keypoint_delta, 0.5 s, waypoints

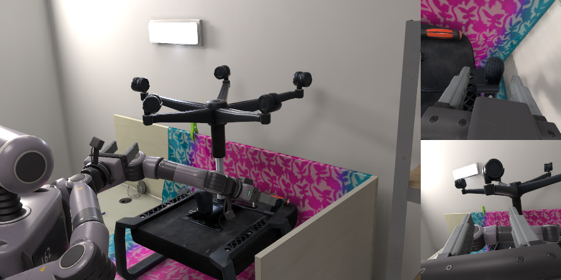R -257 384 1172, 33 -17 93, 94 1 -34, 57. L 148 657 1380, 78 50 39, 53 -18 -83, 67. Camera 1027, -2 30 95, 100 5 0

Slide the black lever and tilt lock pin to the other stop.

R500500500500500500500500500 L555530523
